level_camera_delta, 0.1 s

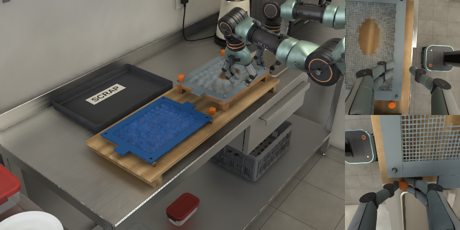R 351 739 1431, 0 100 0, -77 0 64, 11, tips 0 -15 145, 12 12 146, -12 14 146. L 223 685 1244, 20 95 24, 77 0 -64, 31, tips 0 23 145, 12 -22 146, -12 -28 148. Base. Camera 1715, 0 55 83, 100 1 0

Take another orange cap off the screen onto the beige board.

R500511500500500500489t500512495i500491497m500488495 L470494472485500513497t500500500i500500500m500506499 B500500500
